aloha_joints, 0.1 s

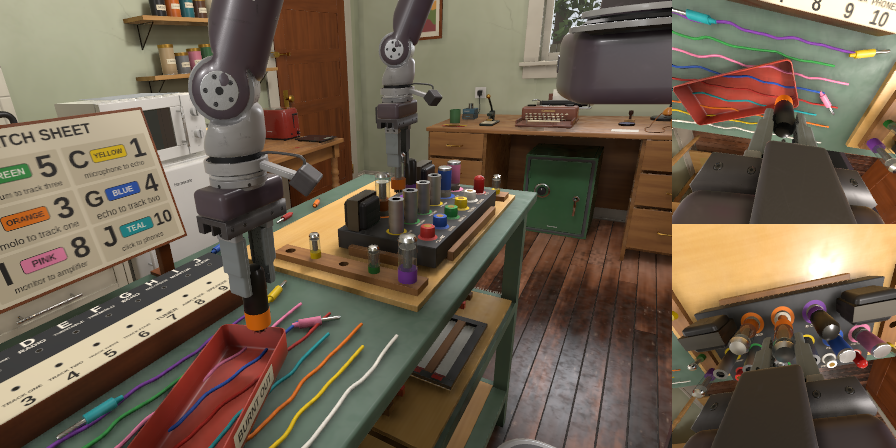R joints -18 51 18 87 0 24 18, 468 -57 163, 0 0 -100, 0 -100 0, 30. L joints 37 57 18 82 0 22 -37, 408 455 130, 1 1 -100, 0 -100 -1, 30. Torso joints 912. Base. Camera 48 767 372, 55 -75 -36, -82 -57 -6
[0.654, 0.995, 0.308, 1.437, 0.002, 0.389, -0.654, 0.32, -0.312, 0.891, 0.310, 1.517, -0.005, 0.424, 0.316, 0.32, 0.912, 0.000, 0.000, 0.000]

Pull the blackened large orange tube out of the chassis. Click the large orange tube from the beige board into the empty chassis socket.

[0.653, 0.995, 0.308, 1.437, 0.001, 0.390, -0.653, 0.00, -0.311, 0.919, 0.310, 1.494, -0.004, 0.418, 0.315, 0.22, 0.912, 0.000, 0.000, 0.000]
